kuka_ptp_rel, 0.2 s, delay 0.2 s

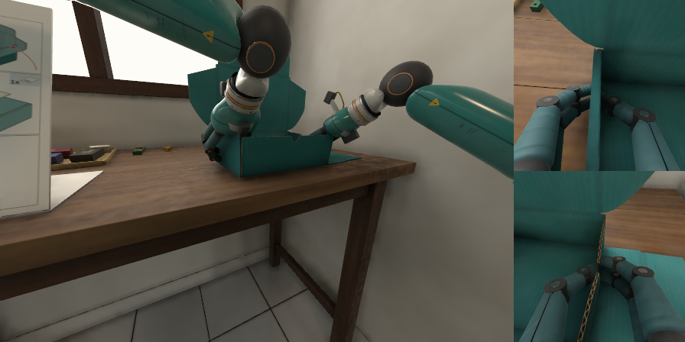R joints 38 51 13 120 -128 68 -86, 594 -309 36, 78 30 -55, 37 -93 2, 0, tips 0 -7 145, 12 8 146, -12 5 145. L joints 130 23 -94 93 -125 89 24, 578 -80 33, 71 13 -69, 18 -98 -1, 3, tips 0 5 142, 12 -15 145, -12 -15 146. Torso joints 334. Base. Head -18 16. Camera 176 -28 102, 91 -30 -27, -31 -95 0

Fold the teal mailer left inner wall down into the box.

L: PTP_REL {A1 -0.05, A2 -0.01, A3 -0.04, A4 -0.01, A5 -0.05, A6 -0.02, A7 0.03}
L: GRIP(0.0)
L: SET_index({index_x 0.0, index_y -1.0, index_z 0.4})
L: SET_middle({middle_x 0.0, middle_y -1.4, middle_z 0.4})
